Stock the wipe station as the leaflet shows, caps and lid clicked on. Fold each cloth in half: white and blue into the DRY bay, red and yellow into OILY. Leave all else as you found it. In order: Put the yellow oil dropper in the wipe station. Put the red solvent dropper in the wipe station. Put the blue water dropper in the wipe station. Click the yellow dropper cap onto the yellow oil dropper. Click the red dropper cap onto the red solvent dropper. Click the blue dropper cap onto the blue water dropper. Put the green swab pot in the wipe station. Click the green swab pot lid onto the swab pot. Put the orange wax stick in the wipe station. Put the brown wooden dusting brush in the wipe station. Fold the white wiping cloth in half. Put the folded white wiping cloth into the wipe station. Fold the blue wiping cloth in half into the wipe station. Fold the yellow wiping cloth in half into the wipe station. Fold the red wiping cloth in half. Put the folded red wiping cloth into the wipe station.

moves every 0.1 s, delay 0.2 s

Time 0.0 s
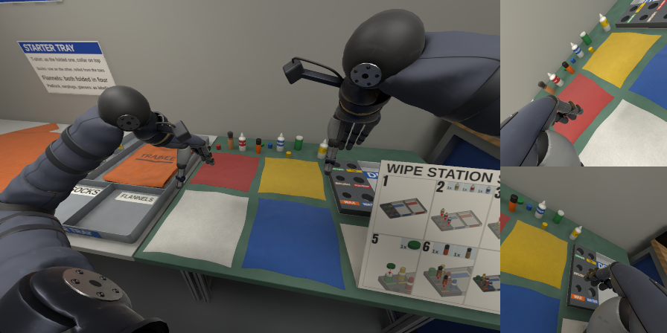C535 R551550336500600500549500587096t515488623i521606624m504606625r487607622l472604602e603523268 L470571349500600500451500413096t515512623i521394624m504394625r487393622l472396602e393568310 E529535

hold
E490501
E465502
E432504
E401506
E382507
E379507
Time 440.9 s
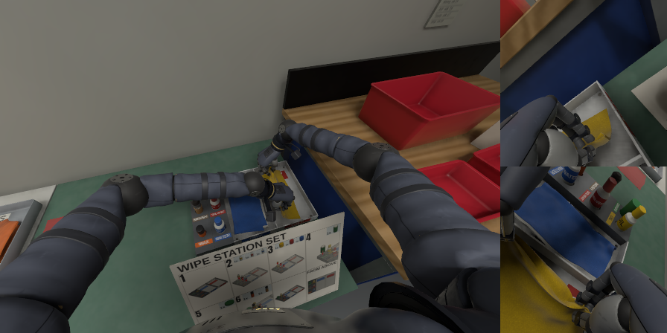C550 R528655376520598506407520471000t516538624i522552626m504552626r487547622l472549610e581577322 L536652332505600501405505470000t516463623i521448625m504448625r488453621l473451609e436583305 E492550

R495481498499500503500e507490501 L498475499
R493481498499500503500 L496476499500500501500
R490481497499500503500 L493477499499500502500
R488482495499500503500 L492477498499500502500
R486483495499500503500 L491477497499501502500
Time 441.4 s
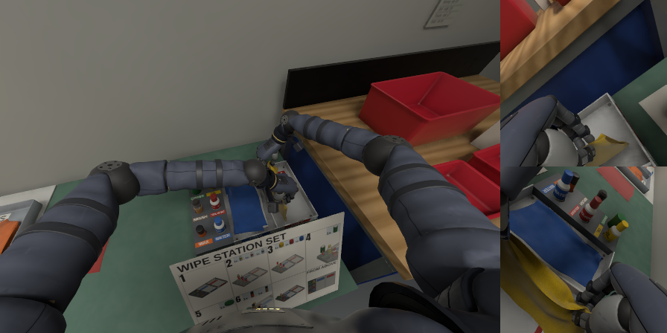C550 R525644375514599505406515470000t516538624i522552626m504552626r487547622l472549610e584573322 L535639332504600501405504470000t516463623i521448625m504448625r488453621l473451609e433576308 E492550

R483485494499500503500 L488479497499500502500
R481487494499500503500 L486482497499500502500
R479491493499500503500 L485486496
R478494493498500504500 L483491496500500501500
R477498493498500504500e492500501 L483495495
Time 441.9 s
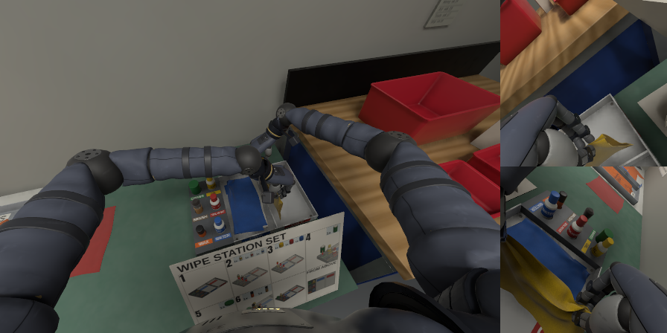C550 R516636372509600503405509470000t516538624i522552626m504552626r487547622l472549610e583571323 L529627330501600500405500470000t515463623i521448625m504448625r488453621l473451609e427569308 E492550

R478502493499500503500 L483498495
R478505493499500504500 L483502495
R480509493499500504500 L484505495e487499495
R484512494 L488508496e488500495
R487514496500500501500 L491510498
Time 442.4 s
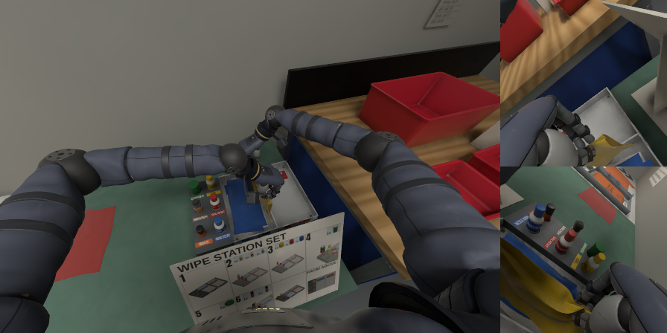C550 R503637368501600500405501470000t516538624i522552626m504552626r487547622l472549610e578574324 L520626328500600500405500470000t515463623i521448625m504448625r488453621l473451609e418568305 E492550

R491516497 L493512498
R494515498 L495512499
R497512499 L498510500
R498511499 L499509500
R499509500 L499507499
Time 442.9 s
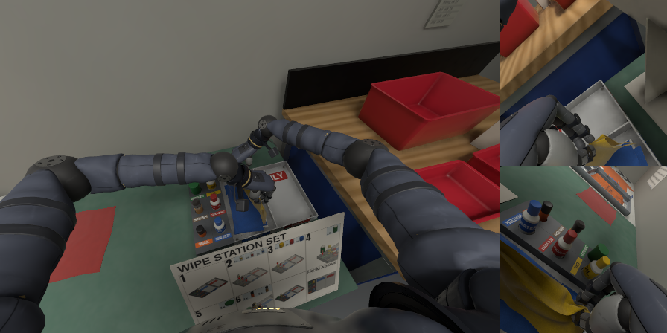C550 R498645366500600500405500470000t516538624i522552626m504552626r487547622l472549610e573578323 L515632327500600500405500470000t515463623i521448625m504448625r488453621l473451609e415571303 E492550

R499506500 L499505499
R499503499 L500503500
hold
hold
hold
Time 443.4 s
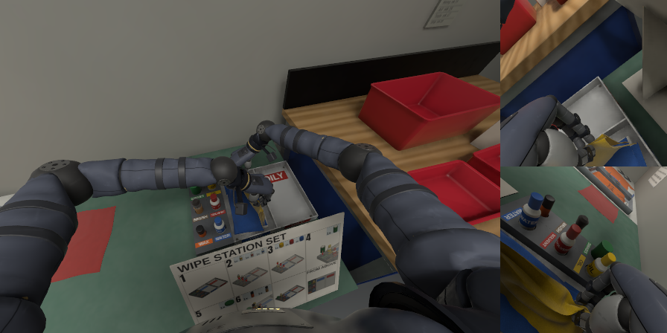C550 R497648366500600500405500470000t516538624i522552626m504552626r487547622l472549610e572580323 L515635327500600500405500470000t515463623i521448625m504448625r488453621l473451609e415572303 E492550

hold
hold
hold
hold
hold
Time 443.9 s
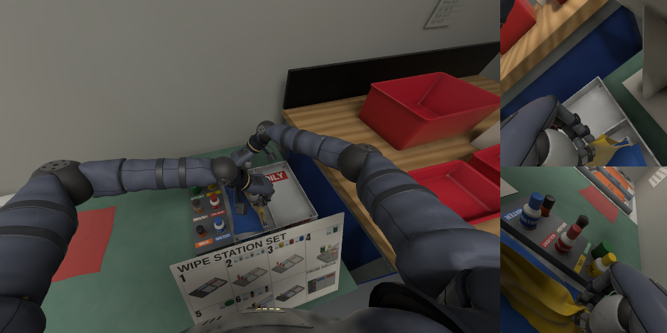C550 R497648366500600500405500470000t516538624i522552626m504552626r487547622l472549610e572580323 L515635327500600500405500470000t515463623i521448625m504448625r488453621l473451609e415572303 E492550

hold
hold
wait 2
R503502501 L502501501
R506503502 L505503502
R509504503 L508504503
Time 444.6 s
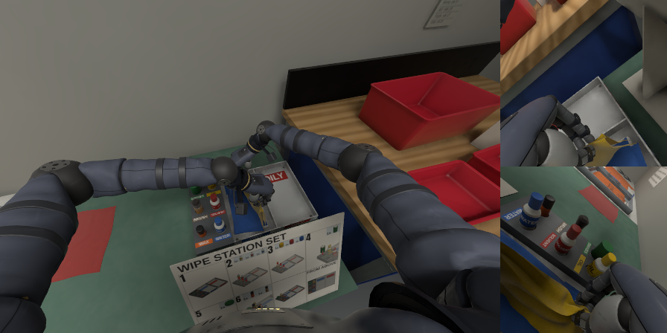C550 R497648366500600500405500470000t516538624i522552626m504552626r487547622l472549610e572580323 L515635327500600500405500470000t515463623i521448625m504448625r488453621l473451609e416572303 E492550

R511505503 L510504503
R514505504 L512504503
R515504505501500499500 L513504504
R516503505501500498500 L512504504501500499500
R516502504501500497500e507495501 L512503503501500498500
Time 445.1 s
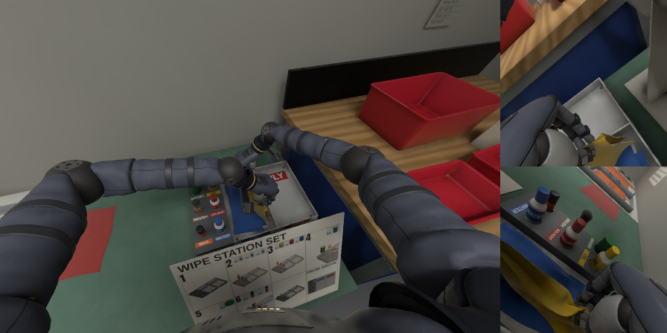C550 R503651368500600500405500470000t516538624i522552626m504552626r487547622l472549610e575581322 L520637328500600500405500470000t515463623i521448625m504449625r488453621l473451609e422574305 E492550

R516501505501500497500e506494501 L511502503
R515500505501500498500e506496500 L512502503501500498500
R516501505500500497500 L513503504
R516502505500500497500 L513504504500500499500
R515502505501500496500 L514505504501500498500
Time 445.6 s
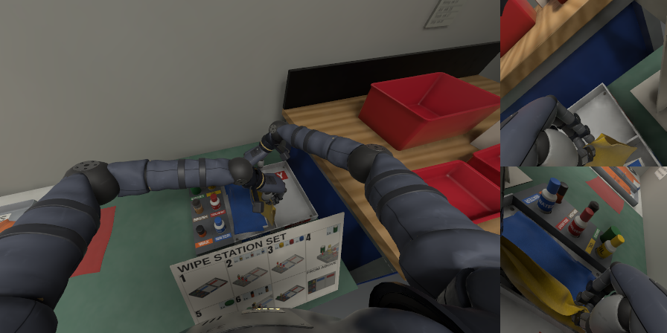C550 R512652371505600502405505470000t516538624i522552626m504552626r487547622l472549610e578579322 L527639330503600501405503470000t515463623i521448625m504449625r488453621l473451609e427577306 E492550

R515503504502500495500 L514507504501500498500
R514503504502500495500 L514508504501500498500
R512503504502500495500 L514509503501500498500
R512503504502500494500 L513509504501500498500e512505501
R512503504502500495500 L513510504501500498500e512504501
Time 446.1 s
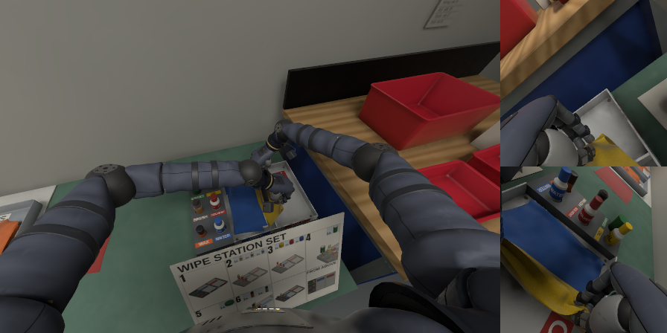C550 R521654374513599504405514470000t516538624i522552626m504552626r487547622l472549610e579578322 L535643333506600502405506470000t515463623i521448625m504449625r488453621l473451609e434581306 E492550

R511503504501500495500 L513510504501500498500
R510504504501500495500 L513510503500500498500
R509504504502500495500 L512511503501500497500
R509505504502500495500 L512511504
R508505503501500496500 L512511504501500498500
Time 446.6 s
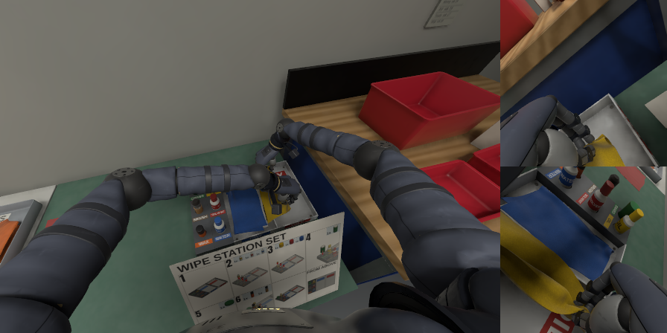C550 R527655376523597507407524471000t516538624i522552626m504552626r487547622l472549610e579577322 L543648335510600503405510470000t515463623i521448625m504449625r488453621l473451609e441584306 E492550

R508505503501500496500 L512511503501500497500
R509506503502500495500 L511512503501500497500
R509506503502500495500 L511511504501500498500e512513494
R508506503501500496500 L511510504501500498500e513517491
R508506503 L512511503e514517490
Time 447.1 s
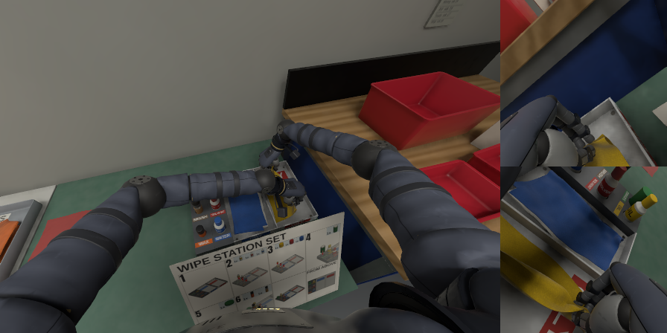C550 R532658378531595510410533472000t516538624i522552626m504552626r487547622l472549610e578577322 L549655337514599505405515471000t515463623i521448625m504449625r488453621l473451609e448590304 E492550

R507506503500500499500 L510510503e514514491
R507505503501500499500 L509509503e512511493
R505504502501500499500 L508508503501499499500e510506495
R505504501500500499500 L507506502e509503497
R504503501500500499500 L505505501500500499500
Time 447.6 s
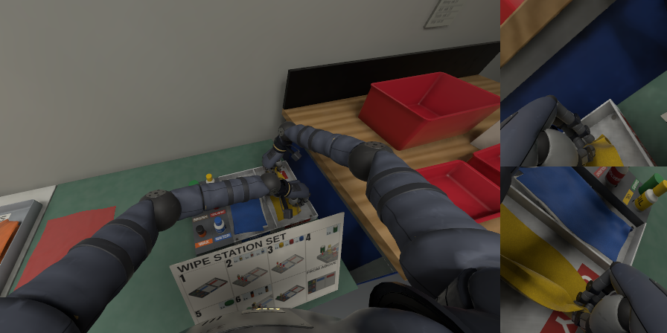C550 R537661380534593511411536472000t516538624i522552626m504552626r487547622l472549610e577578322 L555660339516599505406516471000t515463623i521448625m504449625r488453621l473451609e455596299 E492550

R502502501 L504504501
R501501501
hold
L500500500
hold
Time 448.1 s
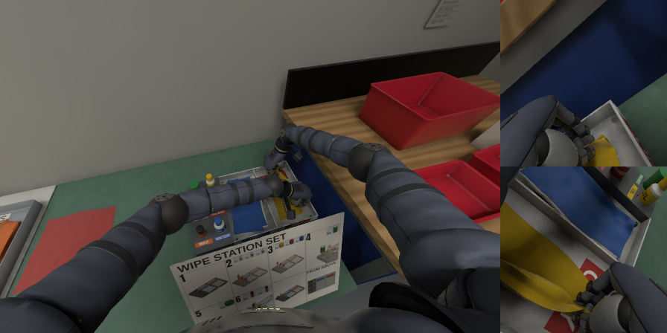C550 R538663380535593511411537472000t516538624i522552626m504552626r487547622l472549610e576579322 L557662340517598505406517470000t515463623i521448625m504448625r488453621l473451609e457597299 E492550

Rt501513495i498491497 Lt501490497
Rt500508497i498496498m500499499r500504500l499504500 Lt500494498i500504498m501500499r499496501l499496501
Rt500499499i499507501m500506500r500510500l499509500 Lt500501500i500495500m500493500r499490501l499490501
Rt500493500i499506499m500510500r500513501l500515500 Lt500506501i500487501m500489500r500486501l499487501
Rt500491501i500510500m500510500r501509500l500512500 Lt499507501i500488500m500490500r501490500l500488500
Rt499492501i500508499r500508500 Li500492500r501493499
Rt500497500i500506500l501504500 Li500498499r500495499l501495499
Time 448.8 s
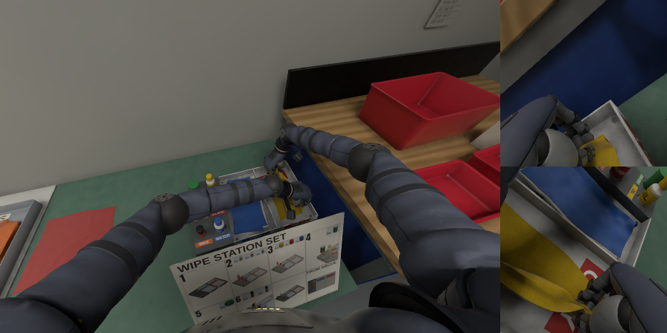C550 R538663380535593511411537472008t515535624i521557626m504559625r487557622l472560610e576579322 L557662340517598505406518470010t515466624i521441626m504441625r487442622l472441610e458597299 E492550

Ri500502500 Lt500501500
Li500501500
hold
hold
hold
hold
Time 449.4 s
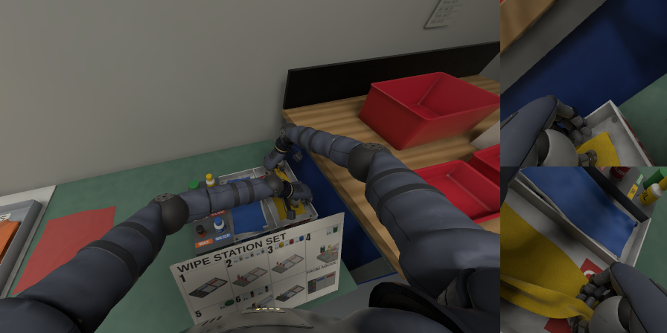C550 R538663380535593511411537472018t515531624i521563626m504564625r487563622l473566610e576579322 L557662340517598505406518470018t515470624i521437625m504437625r487436621l473434609e458597299 E492550

hold
R500497500 L500497500
R501493500 L500493500
R502489500 L500490500
R501487500e507489502 L500488500
R499484499 L498485499500500501500
R497482499500500501500 L495483499
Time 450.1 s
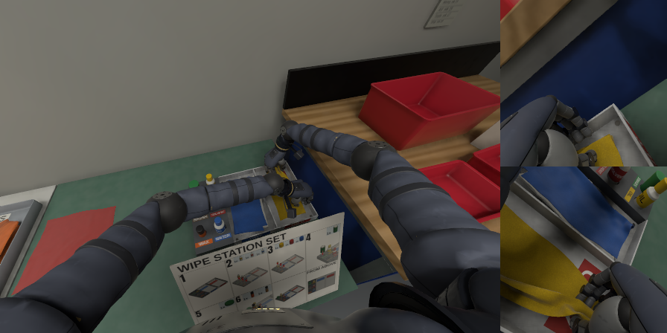C550 R539659381535593511411537472018t515531624i521563626m504564625r487563622l473566610e579576323 L558658340517598505406518471018t515470624i521437625m504437625r487436621l473434609e456596300 E492550

R496481498499500502500 L493482499500500501500
R495482498499500502500 L492482498499500501500
R494483498499500502500 L492483498499500501500
R494485498499500502500 L492484498
R495486499499500502500 L493487499500500501500
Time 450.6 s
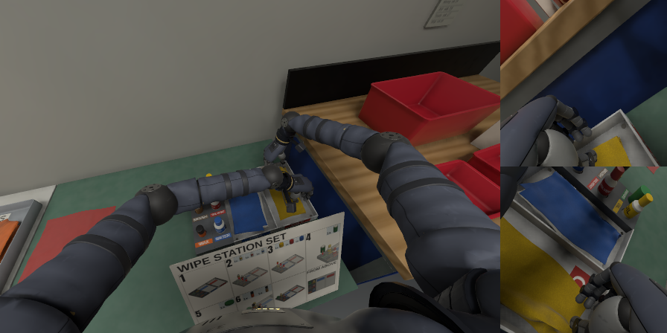C550 R536649380533594510410534472018t515531624i521563626m504564625r487563622l473566610e583571323 L554649339515599505406516470018t515470624i521437625m504437625r487436621l473434609e450592303 E492550

R496488499499500502500 L495488499
R498491499 L496490499499500501500
R498493499500500501500 L496493499
hold
hold
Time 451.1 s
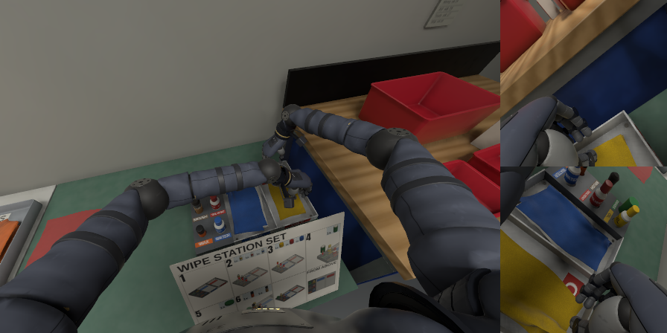C550 R534643379530595509409531471018t515531624i521563626m504564625r487563622l473566610e584569323 L551643339513599504406514470018t515470624i521437625m504437625r487436621l473434609e447589304 E492550

R500500500
hold
R499499500t500496500i500504500m500504500r500505500l500504500 L499499499t500505500i500495500m500495500r500495500l500496500
R495497499500500501500t500487500i500512500m500512500r501509500l500513500 L495497498t500513500i500487500m500487500r500487500l500488500
R490494497499500502500t500480500i500519500m500516500r501516500l499519500 L489494497500500501500t500521500i500480500m500484500r500480500l500483501e489493503
R484490496499500503500t500482500i500517500m500514500l500516500 L482490496t500517500i500483500m500485500
R479487495499500504500m500511500r500511500 L477488494499500502500m500490500
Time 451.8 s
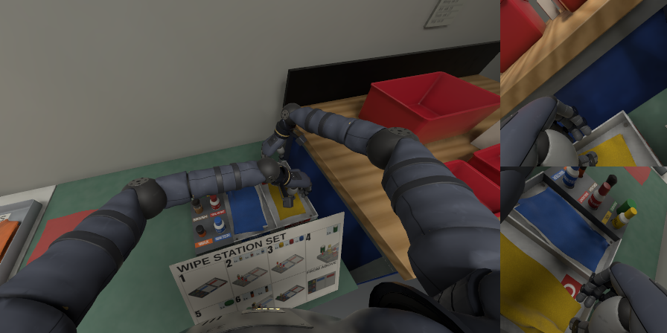C550 R532642379528595509409530471032t515523624i521570626m504571626r488569622l473573610e584569323 L549642338513599504406514470033t515477624i521429625m504429625r487428622l473427609e444587304 E492550

R473484494499500505500r499508500l500504499e494493503 L472485493499500503500l500495499
R469482493498500505500t500499500 L468482491499500503500
R467480492498500506500 L464480490499500503500
R465479491498500507500 L461479490499501503500l500499500
R465478492498500507500 L461479490498501503500
